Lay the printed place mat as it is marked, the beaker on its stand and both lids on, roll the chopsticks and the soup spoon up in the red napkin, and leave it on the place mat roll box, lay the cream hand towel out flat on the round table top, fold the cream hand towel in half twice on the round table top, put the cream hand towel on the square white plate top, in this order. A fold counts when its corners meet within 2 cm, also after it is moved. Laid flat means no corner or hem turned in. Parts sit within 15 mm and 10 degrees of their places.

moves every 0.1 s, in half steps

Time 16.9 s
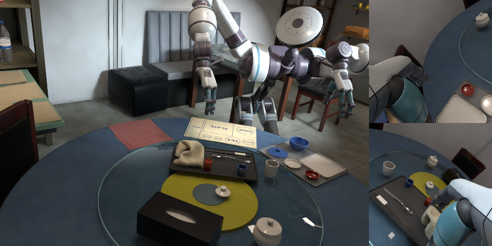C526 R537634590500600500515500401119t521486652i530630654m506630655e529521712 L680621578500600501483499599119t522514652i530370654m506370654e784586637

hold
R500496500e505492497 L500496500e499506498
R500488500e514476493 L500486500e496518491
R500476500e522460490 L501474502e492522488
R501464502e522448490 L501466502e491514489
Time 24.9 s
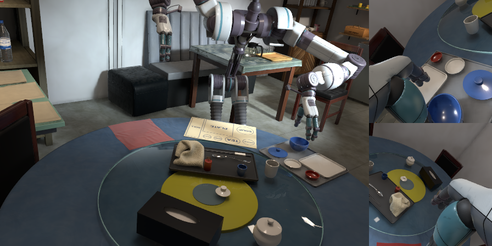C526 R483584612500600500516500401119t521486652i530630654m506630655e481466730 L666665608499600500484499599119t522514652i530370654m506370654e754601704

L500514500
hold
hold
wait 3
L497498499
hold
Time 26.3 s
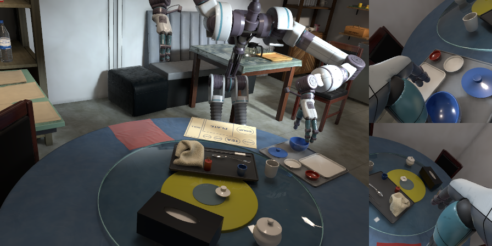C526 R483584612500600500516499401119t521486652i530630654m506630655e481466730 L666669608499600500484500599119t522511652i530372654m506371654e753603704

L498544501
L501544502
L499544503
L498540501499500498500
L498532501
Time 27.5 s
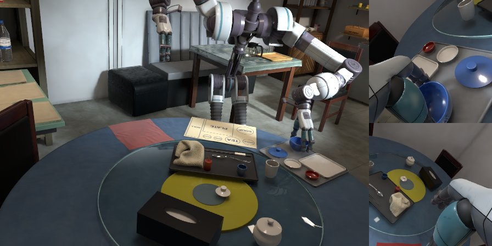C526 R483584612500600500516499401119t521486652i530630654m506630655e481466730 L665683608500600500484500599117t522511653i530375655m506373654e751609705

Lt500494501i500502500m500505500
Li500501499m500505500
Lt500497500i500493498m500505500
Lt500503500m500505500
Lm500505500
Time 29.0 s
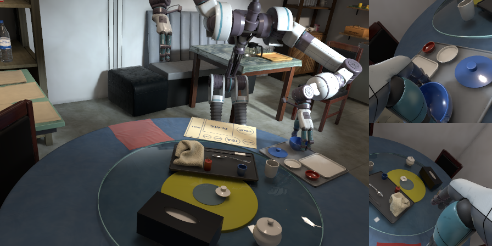C526 R483584612500600499516499401119t521486652i530630654m506630655e481466730 L665683609500600500484500599096t522501655i530382657m506389655e751609705

Lt499489501i500504501m500508499
Li500505501m501510499
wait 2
Lt500491501
hold
L499502503
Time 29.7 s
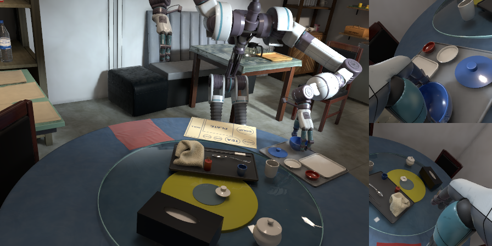C526 R483584612500600500516499401119t521486652i530630654m506630655e481466730 L665683608500600500484500599092t522499655i530384657m506390655e751609705

hold
hold
hold
L500494500
L500486500
L499472498e507482496
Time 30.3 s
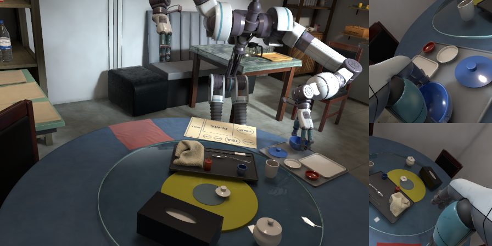C526 R483584612500600500516500401119t521486652i530630654m506630655e481466730 L665682609500600500484500599092t522499655i530384657m506390655e751609705

L500462500
L500454500
L494456506
L482462512500502500500
L466474525500504500500
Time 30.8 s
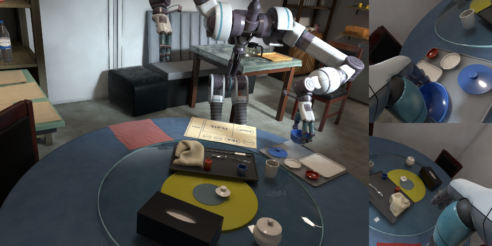C526 R483584612500600500516500401119t521486652i530630654m506630655e481466730 L664673609500600500484500599092t522499655i530384657m506390655e752605704

L449486538500508500500e491502487
L437494546502510499500
L432498549502510499500
L431498552501510502500
L431498552501510502500
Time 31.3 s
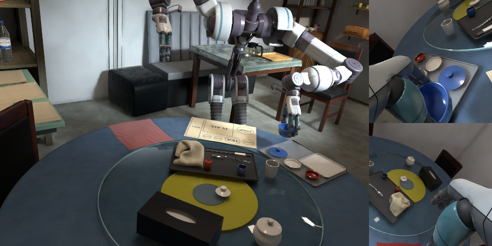C526 R483584612500600500516500401119t521486652i530630654m506630655e481466730 L648670621500600500492500600092t522499655i530384657m506390655e749608701

L431498552500510500500e475520476
L431500552500510500500e471520474
L430500553500510500500e468522473
L430498550500510500500e465524472
L431498552503510501500e461526470
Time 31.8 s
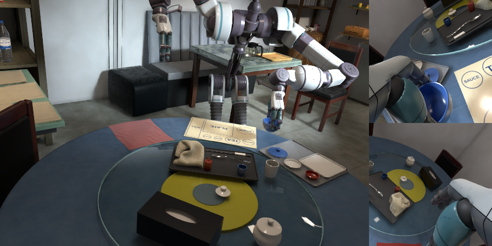C526 R483584612500600500516500401119t521486652i530630654m506630655e481466730 L631670634500600499501501600092t522499655i530384657m506390655e742614694

L430498550503510501500e460528471
L431500552500510500500e457528471
L431498552500510500500e451528470
L431500552500510500500e450530471
L435502547501508502500e451530472
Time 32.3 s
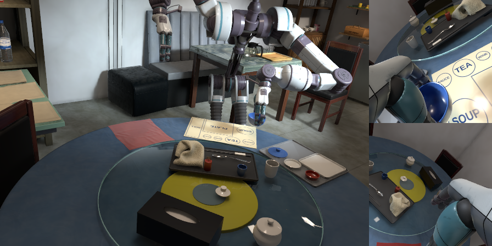C526 R483584612500600500516500401119t521486652i530630654m506630655e481466730 L613670647500600500510500600092t522499655i530384657m506390655e730621687

L444508542500508500500
L462518530502506499500
L478530517
L490538507
L497540502
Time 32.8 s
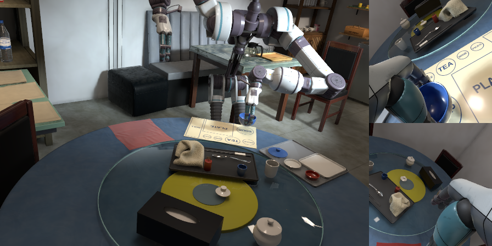C526 R483584612500600500516500401119t521486652i530630654m506630655e481466730 L604676654501600500514499599092t522499655i530384657m506390655e723628685

L500530500e504506509
L503522501e504502507
L500508500e502500503
Le502502503
hold
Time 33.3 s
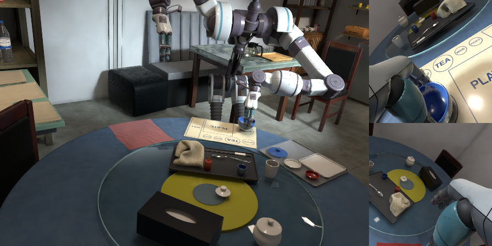C526 R483584612500600499516499401119t521486652i530630654m506630655e481466730 L604681654501600500514500599092t522499655i530384657m506390655e723629687

hold
L500500500
hold
L500502500
L500504500
L501508497
L501510497
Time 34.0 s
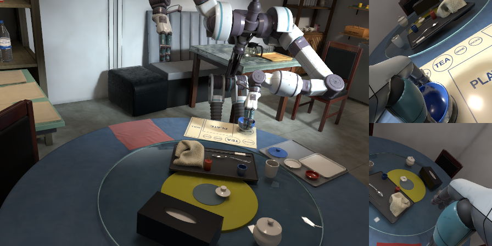C526 R483584612500600500516500401119t521486652i530630654m506630655e481466730 L604682653501600500514500599092t522499655i530384657m506390655e723630687

L501510497
L501508497498500501500
L501506497
hold
L500502500
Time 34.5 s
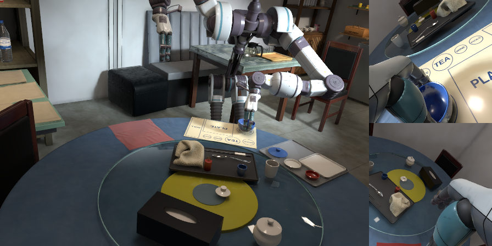C526 R483584612500600499516499401119t521486652i530630654m506630655e481466730 L604684653500600500514500599092t522499655i530384657m506390655e723630688

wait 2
Lt500495501i500501500m500504500
Lt500499500i500501500m500500501
Lt500501500i500499500m500499500
Li500498500
Lt500501500m500499499
hold
Lt500504499i500499499m500495500
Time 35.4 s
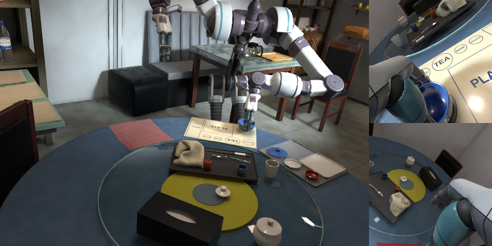C526 R483584612500600500516500401119t521486652i530630654m506630655e481466730 L604684653500600500514500599097t522503655i530383657m506388654e723630688

Lt500508498i500492498m500489500
Lt500511497i500488496m500487500
Li500486496m500487500
Lt500504499i500493498
hold
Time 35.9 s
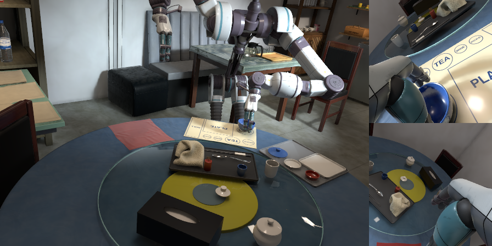C526 R483584612500600500516499401119t521486652i530630654m506630655e481466730 L604684653500600500514500599119t522514652i530371654m506371655e723630688

hold
Lm500499500
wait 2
L500494500
L500484500
L500468500e499486484
L500458500e499480479
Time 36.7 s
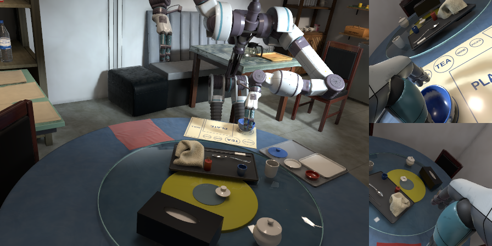C526 R483584612500600500516500401119t521486652i530630654m506630655e481466730 L604680653500600499514501599119t522514652i530371654m506370655e723629687

L500452500
L500452500
L500464500
L500476500
L500488500
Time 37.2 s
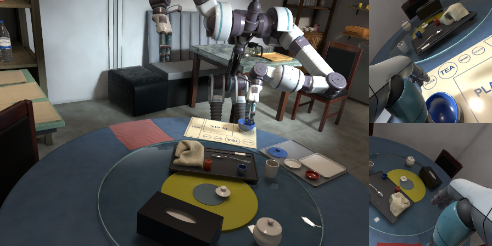C526 R483584612500600500516500401119t521486652i530630654m506630655e481466730 L604671653500600500514500599119t522514652i530371654m506370655e723626684

hold
hold
hold
L505500492t500497501i500503501m500503500
L511500481500498500500t500493502i500507501m500507500
L519500464500494500500t500490501i500510501m500510500e513482498
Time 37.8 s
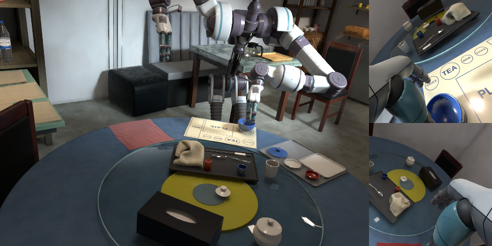C526 R483584612500600499516499401119t521486652i530630654m506630655e481466730 L606670650500600500513500599113t522509653i530377655m506375655e724625684

L525498450500492500500t500489501i500510500m500511500
L530496440500492500500t500490500i500509500m500511500
L533498438500492500500t499490500i500510500m500511500
L533498438500490500500t500490500i500510500m500510500e517480501
L533496438500490500500t500490500i500509500m500510500e515478497
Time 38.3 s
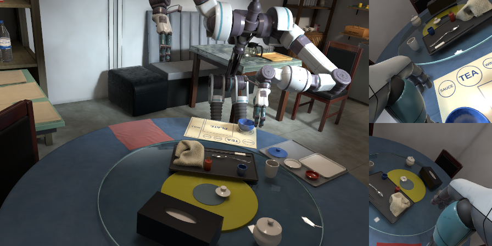C526 R483584612500600500516499401119t521486652i530630654m506630655e481466730 L613670637500600500506500600082t521494654i530392655m506391655e728620684

L533496438500490500500t500491500i500509500m500511500e512480497
L533496438500492500500t500491500i500510500m500511500e512484500
L534496435500490500500t500492500i500504500m500505500e509484499
L534496435498490501500t500493500i500504500m500505500e508484497
L532496436497490499500t500498500i500503500
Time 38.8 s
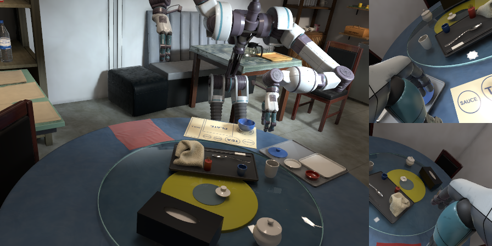C526 R483584612500600499516499401119t521486652i530630654m506630655e481466730 L622669619500600501497499600056t521480654i530403655m506404655e731616683

L533498438499492498500t500498500
L532496436500492500500t500497499i500504499m500502499
L533498438500490500500t500498500i500501500m500500499e503486493
L533496438498490501500m500499500e502486492
L532496439497492499500t500501500i500499500e499488491
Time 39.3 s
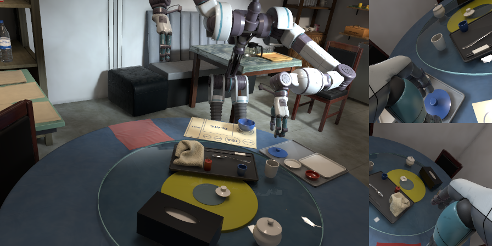C526 R483584612500600500516499401119t521486652i530630654m506630655e481466730 L631668603500600500489500599052t522478654i530406655m506406654e731613681

L529502443500492500500e496494493
L524508453500492500500e494496494
L517522467
L510534482
L505542492
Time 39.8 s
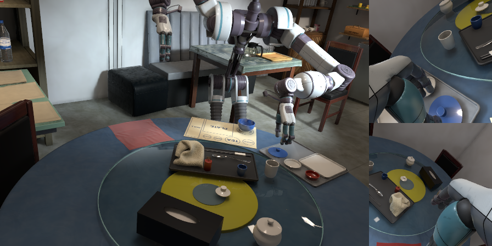C526 R483584612500600500516500401119t521486652i530630654m506630655e481466730 L635672594500600501484499599053t522479653i530406655m506405654e730613680

L502538499
L500532500
L500522500
L498510501
hold
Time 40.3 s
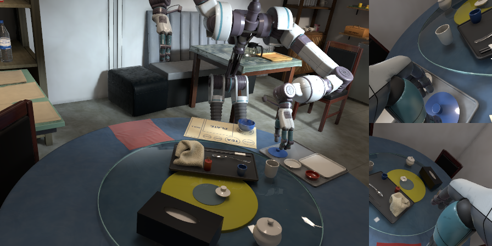C526 R483584612500600500516499401119t521486652i530630654m506630655e481466730 L635678594500600500484500599053t522479653i530406655m506405654e729616682

hold
hold
L500504500t500496500i500504500m500503500
L500506500t500497500i500502500m500501500
L502512499500498500500t500491499i500505499m500503499e499500498
L502516499t500498500i500501500m500502500
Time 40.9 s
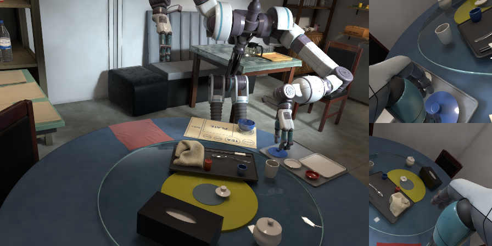C526 R483584612500600500516500401119t521486652i530630654m506630655e481466730 L635680594500600500484500599043t522473653i530410654m506408654e729617682

L502522499t500496500i500503500
L502522499t500502500i500499500
L502522499
L500520500i500499500
L500516500498500501500
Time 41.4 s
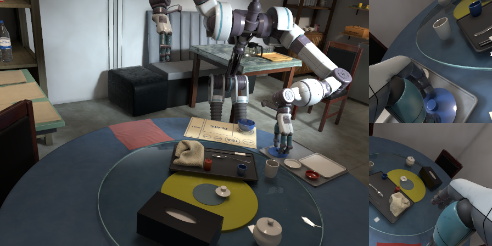C526 R483584612500600500516499401119t521486652i530630654m506630655e481466730 L636685594500600500484500599044t521474653i530409654m506409654e728619683

L499508498
hold
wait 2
L500502500t500497500i500503500m500503500
Lt500496500i500504500m500505500
Lt500496500i500504500m500505500
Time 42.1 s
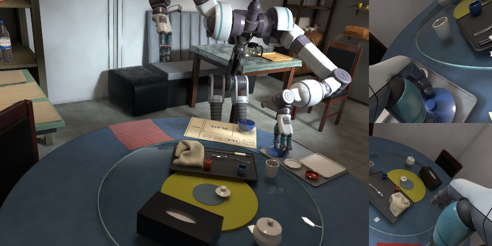C526 R483584612500600500516499401119t521486652i530630654m506630655e481466730 L636686594500600500484500599040t522472653i530412654m506412654e728620683

Lt500497500i500504500m500505500
Lt500497500i500504500m500505500
Lt500497500i500504500m500505500
Lt500497500i500504500m500505500
Lt500497500i500504500m500505500
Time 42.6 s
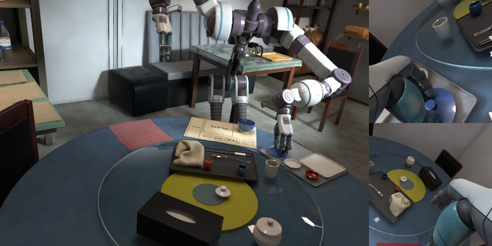C526 R483584612500600500516499401119t521486652i530630654m506630655e481466730 L636686594500600500484500599029t522468653i530418654m506419654e728620683

Lt499496500i500504500m500505500
Li500504500m500505500
Lt500496500i500504500m500505500
Lt500501500i500504500m500505500
Li500504500m500505500
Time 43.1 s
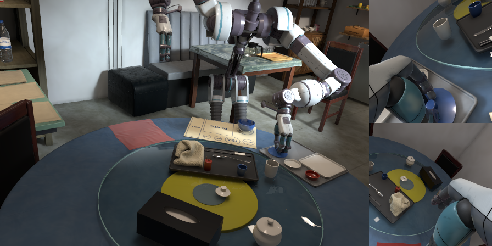C526 R483584612500600499516499401119t521486652i530630654m506630655e481466730 L636686594500600499484501599020t521465653i530424654m506426655e728619683

Li500504500m500505500
Li500505500m500505500
Li500505500m500505500
Li500499500m500505500
Lt500494499i500502499m500500499
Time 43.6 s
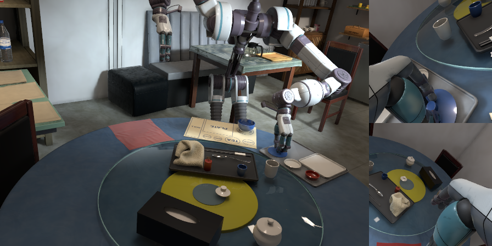C526 R483584612500600500516499401119t521486652i530630654m506630655e481466730 L636686593500600499484501599017t521468654i530428655m506433655e728619683

Lt501487498i500506498m500501499
Lt501481495i500511496m500503498
Lt502480495i500512496m501505498
Li499513496m501506498
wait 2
Lm500504498
L500502500
L500496500
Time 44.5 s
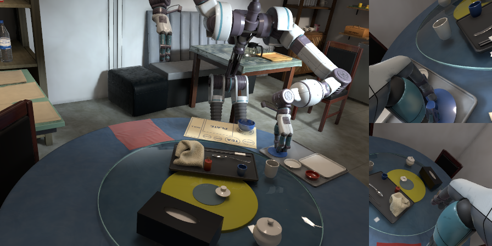C526 R483584612500600499516499401119t521486652i530630654m506630655e481466730 L636686594500600499484501599013t521465653i529430655m506433654e728619683

L500490500
L502476499e505484492
L500464500
L500456500
L498458504
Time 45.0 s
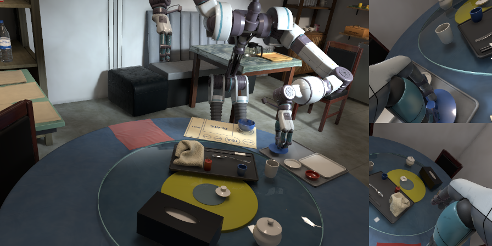C526 R483584612500600500516499401119t521486652i530630654m506630655e481466730 L636680594500600499484501599013t521465653i529429655m506433654e729617682

L494462513502502499500
L485470529502504499500
L477478549500508500500e508492505
L467484562500510500500e509496506
L465488571500512500500e504502507
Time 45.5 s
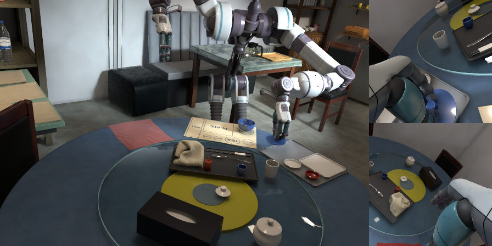C526 R483584611500600500516499401119t521486652i530630654m506630655e481466730 L631672602500600499488501599013t521465653i529429655m506433654e731614682

L462490573500512500500e502508506
L462488573500512500500e502506506
L460488571502512499500e499506503
L462490573503512501500e497508502
L462490573503512501500e496510501
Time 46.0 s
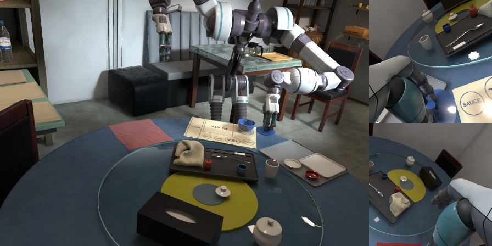C526 R483584612500600500516500401119t521486652i530630654m506630655e481466730 L621670621500600499499501600013t521465653i529429655m506433654e731616684

L462488573500512500500e493510500
L460488571500512500500e489510498
L462490573502512499500e487510494
L463490572502512499500e484514494
L464492566500510500500i500513495m500503499e484516494
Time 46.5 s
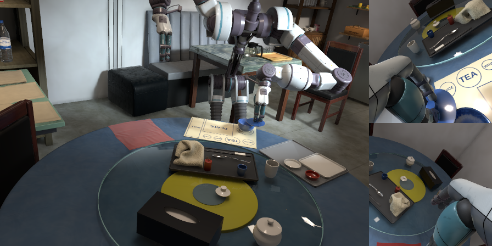C526 R483584612500600500516500401119t521486652i530630654m506630655e481466730 L612667639500600499509501600013t521465653i529429655m506433654e728619683

L467496562501508502500e481518493
L470500553e480518494
L478506543502502499500
L485512531
L490520521
